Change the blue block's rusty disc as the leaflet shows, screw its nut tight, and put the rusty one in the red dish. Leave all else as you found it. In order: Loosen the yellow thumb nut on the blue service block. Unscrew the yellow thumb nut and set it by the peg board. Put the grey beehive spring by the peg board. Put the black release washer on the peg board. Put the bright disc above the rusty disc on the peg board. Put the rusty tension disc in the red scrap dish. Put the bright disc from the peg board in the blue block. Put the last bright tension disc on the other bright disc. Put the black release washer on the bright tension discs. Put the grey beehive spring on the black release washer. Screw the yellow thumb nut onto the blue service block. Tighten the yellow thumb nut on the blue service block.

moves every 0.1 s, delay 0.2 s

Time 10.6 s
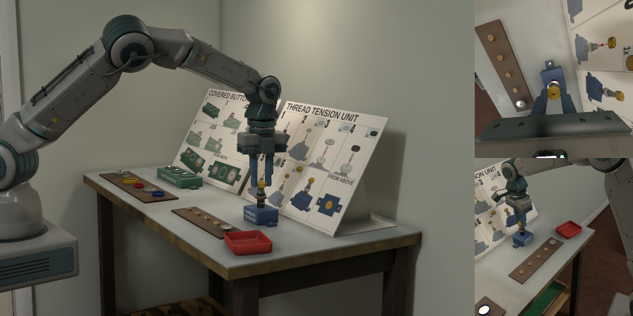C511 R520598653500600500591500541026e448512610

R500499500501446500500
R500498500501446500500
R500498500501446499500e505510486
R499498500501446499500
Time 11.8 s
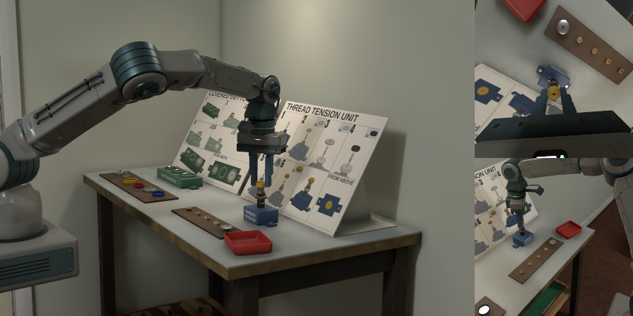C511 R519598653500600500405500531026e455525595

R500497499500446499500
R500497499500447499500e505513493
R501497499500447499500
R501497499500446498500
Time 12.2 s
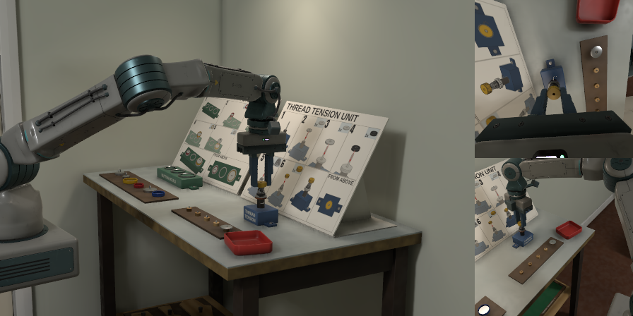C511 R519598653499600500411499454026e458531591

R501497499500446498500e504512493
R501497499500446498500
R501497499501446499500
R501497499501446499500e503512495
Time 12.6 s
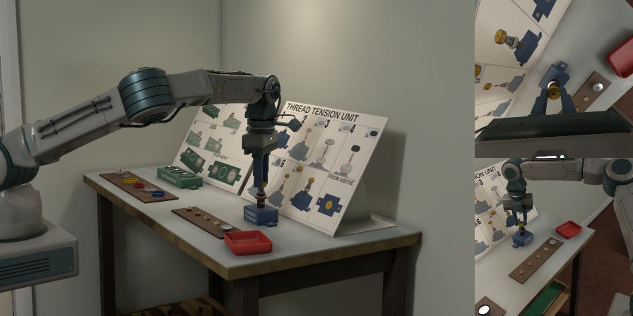C511 R519598653499600499480499402026e461538588

R501497499501446498500
R501497499501446498500e503511496
R501497499500458499500
R501497499500479499500
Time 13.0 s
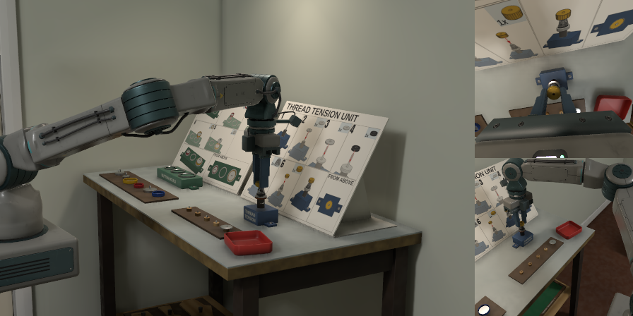C511 R519598653500600500548500412026e462542587

hold
hold
R500500500500500500500
hold
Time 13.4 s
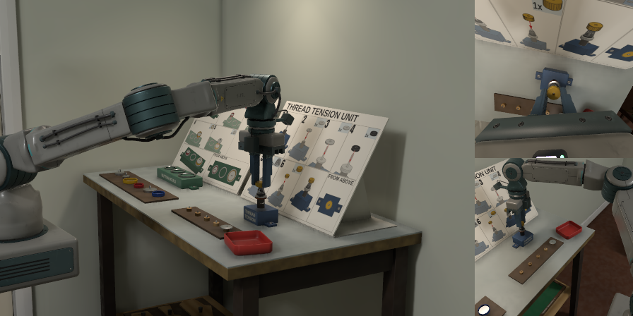C511 R519598653500600500571500430026e462544586

hold
hold
R500500500500500500500
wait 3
R500500500500501500510
hold
hold
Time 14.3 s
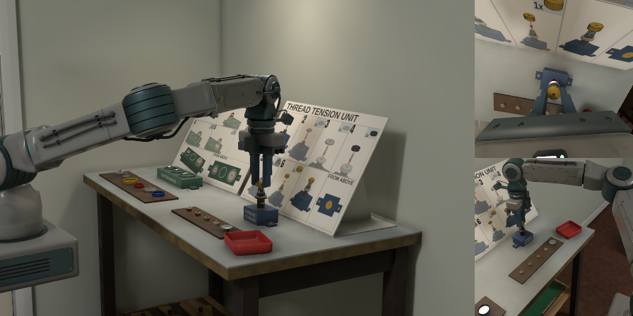C511 R519598653500600500572500430028e462544586

R500500500500515500500
R500498500500536500500e498492502
R500497500500550501500
R500499501501553501500
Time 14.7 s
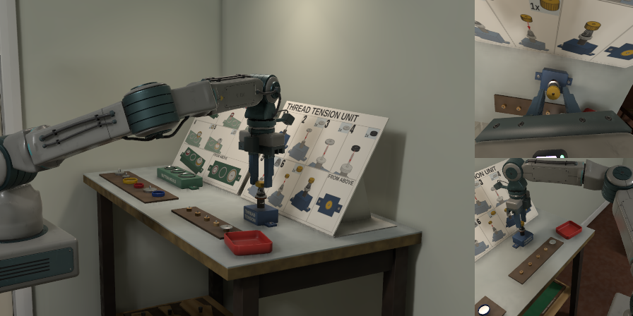C511 R519598653500600500565500424036e462543586

R500500500500554501500e496489503
R499500500500554501500
R500500501500554500500e496489504
R500500500500554500500
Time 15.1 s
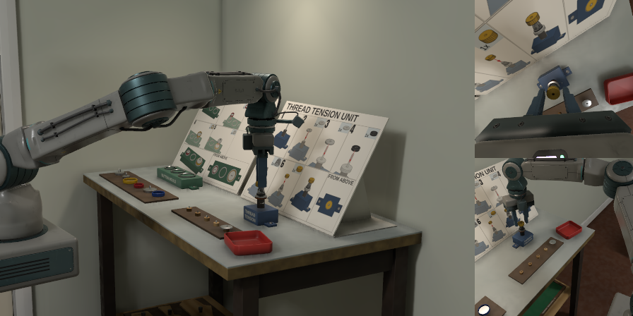C511 R519597653500600500485500401036e460537588

R500500500500554501500
R500500500500554501500e495488506
R500500500500554501500
R500500500500554500500
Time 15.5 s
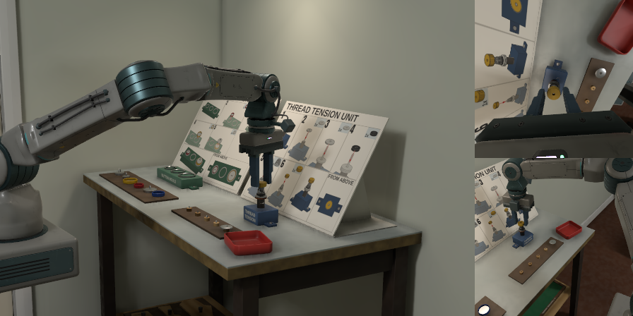C511 R520597653500600500419500441036e458531591

R499499500500554500500e495487507
R499500501500554501500
R500500500501554501500
R500500500500554500500e494488509
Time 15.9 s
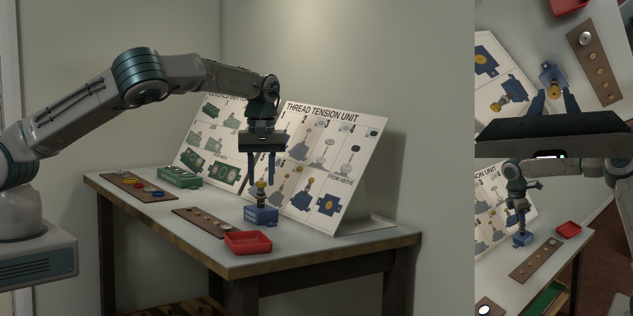C511 R519597653500600500400500507036e456527593

R499500500500553500500
R500500500500553501500
R500500500500554501500e495489511
R500500500500554501500
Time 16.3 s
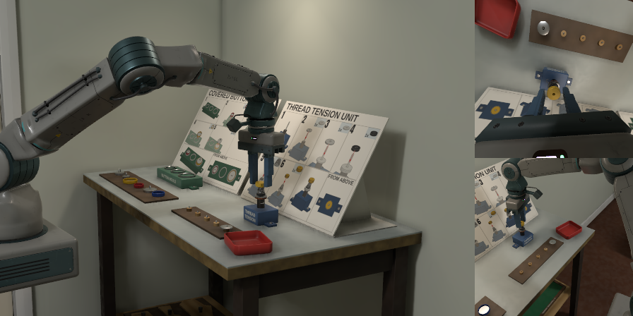C511 R519598653500600500443500582036e453520598

R500500500500554500500
R500499500500554500500e494490511
R500500500500554500500
R500501499500554501500
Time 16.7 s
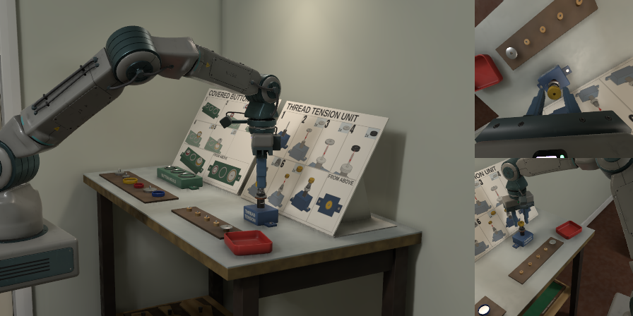C511 R519597653500600500509500600036e451517603

R500500501500554500500e494491512
R500500501500554500500
R500500500500554500500
R500500500500554500500e494493513
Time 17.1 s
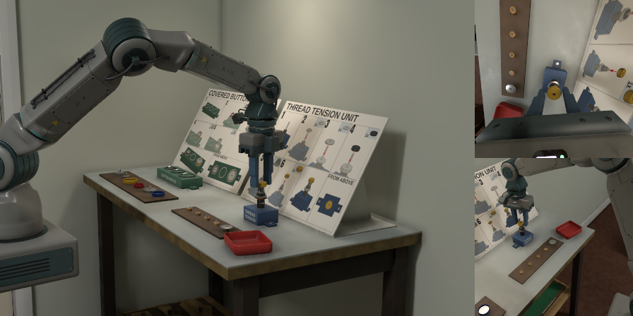C511 R519597653500600499578500563036e449513608

R499499500500554500500
R500500499501554501500
R500500500500553501500e496495512
R500501500500553500500
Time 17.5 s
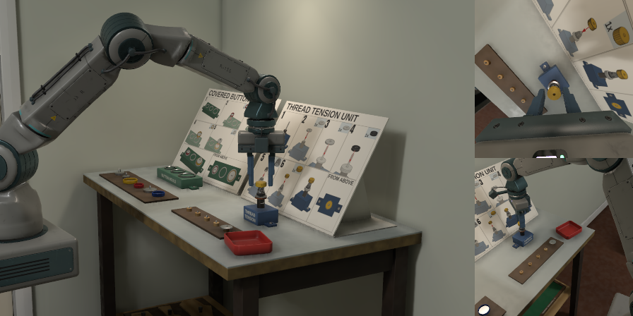C511 R519597653500600500599500488036e446510614

R500501500500540500500
R500499500500519500500
R500499500
hold
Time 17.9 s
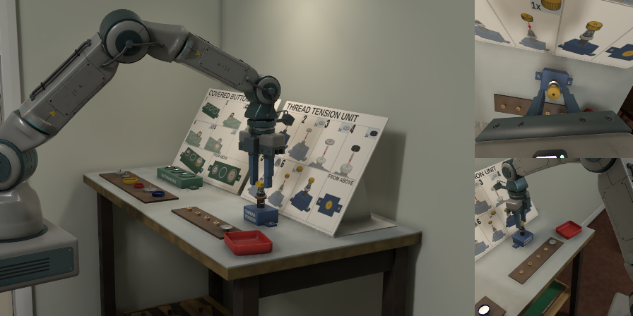C511 R519597653500600500567500426036e445508619

R500500500500500500491
hold
R500500500500500500491
hold
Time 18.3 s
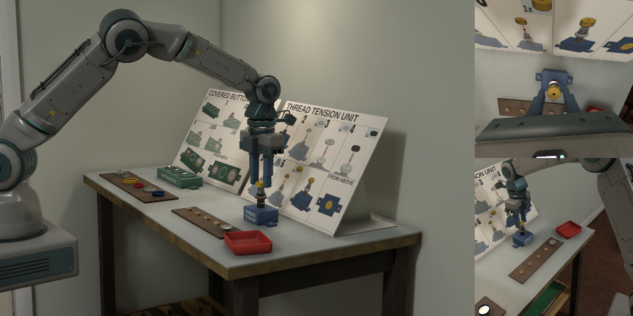C511 R519597653500600500563500423027e445508619

R500500500500499500500
R500500500500486500500
R500500500500465500500
R500500500500450499500
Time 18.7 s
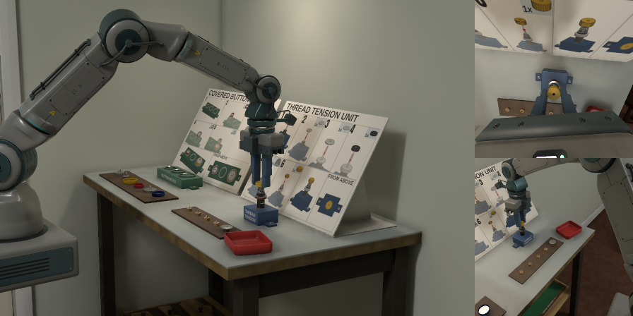C511 R519597653500600500564500423026e445508619

R500500500500446499500
R500500500500446499500e505506486
R500500500500446499500
R500500500500446499500
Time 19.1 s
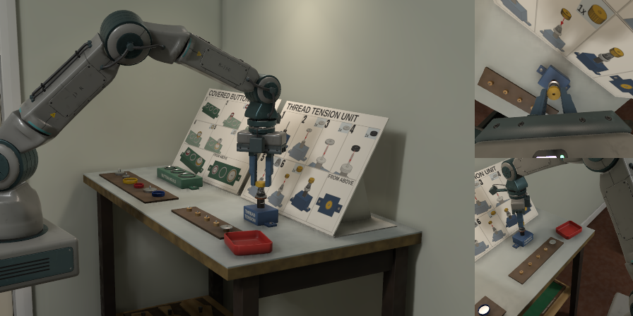C511 R519597653500600500599500485026e446510614

R500500500500446499500e505507485
R500500500500446499500
R500500500501446499500
R500500500501446499500e506509485
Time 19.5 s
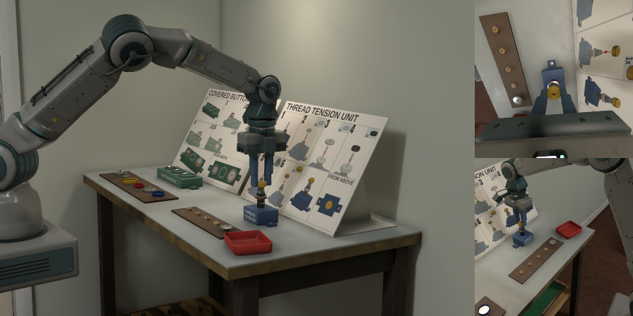C511 R520597653500600499580500561026e449513608

R500500500500446499500
R500500500500446499500
R500500500500446499500e506511486
R500499500500446500500
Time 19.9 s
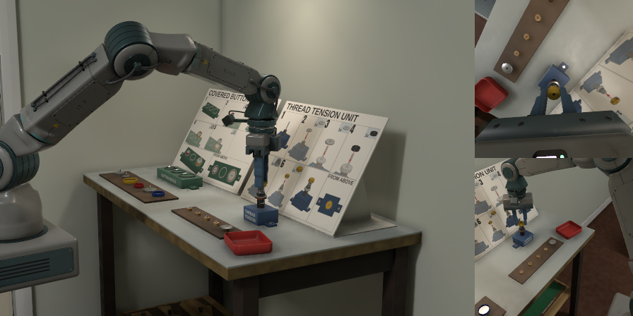C511 R520597653500600500522500598026e450516604

R500499500500447500500
R500499500500447500500e506512487
R500499500500446499500
R500499500501446499500
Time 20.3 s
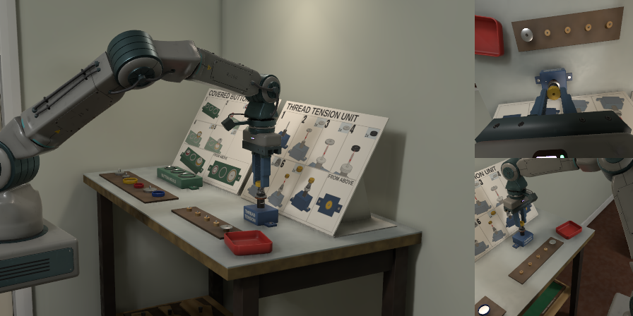C511 R520598653500600500446500584026e453520599

R500499500500446499500e506514489
R500499500500446499500
R500499500500446499500
R500499500500446499500e505513492
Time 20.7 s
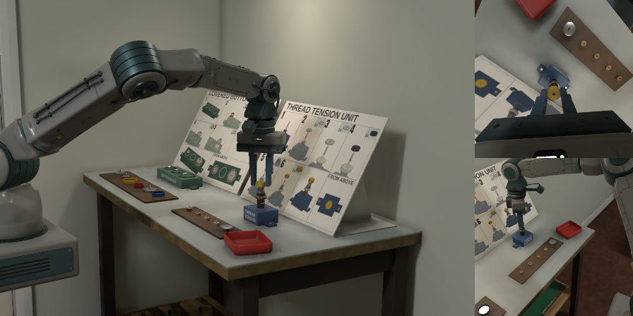C511 R519598653500600500402500520026e456526594

R500499500500446499500
R500499499500446499500e505514492
R500499499500446499500
R500499499500446499500
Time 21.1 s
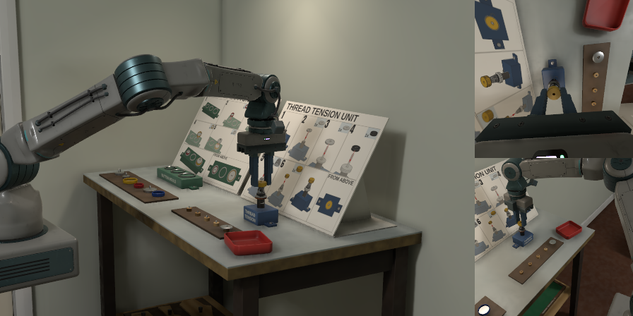C511 R519598653499600500417499444026e458531591

R500499500500446499500e504513494
R500499500501446499500
R500499500501446499500
R500499500501446499500e504512495
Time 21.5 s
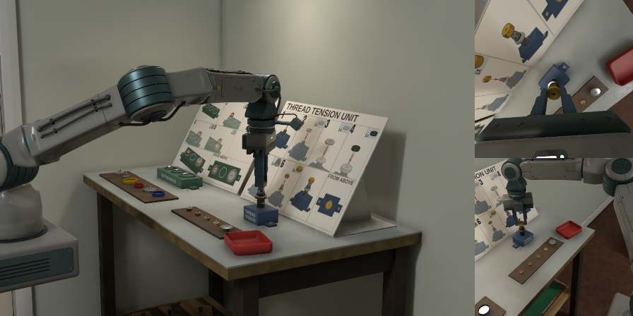C511 R519598653499600499492499400026e461538588

R500499499501446499500
R500499499501460499500
R500499499500481499500
R500499500500495500500
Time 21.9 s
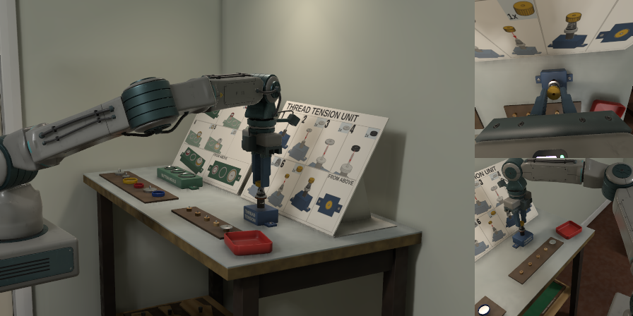C511 R519598653500600500564500423026e462542586

hold
R500499499500501500510
hold
R500500500
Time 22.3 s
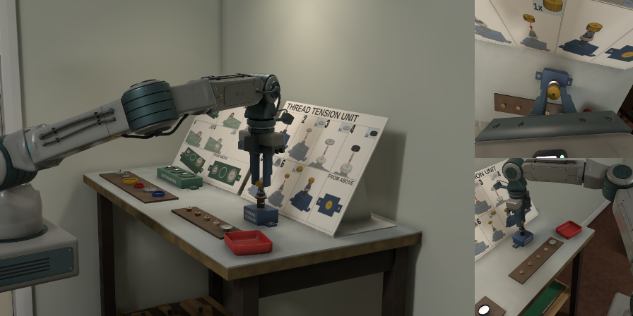C511 R519598653500600500571500430026e462542586

R500500501500514501500e501501502
R500500501500535501500
R499500500500549501500e497491502
R499500500500553500500
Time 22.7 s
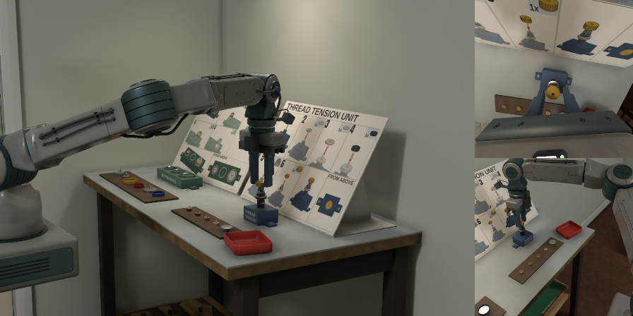C511 R520598653500600500565500424036e462542587

R500500500500554500500e496489503
R500500500500554501500
R500500501500554501500
R500499501500554500500e495487505
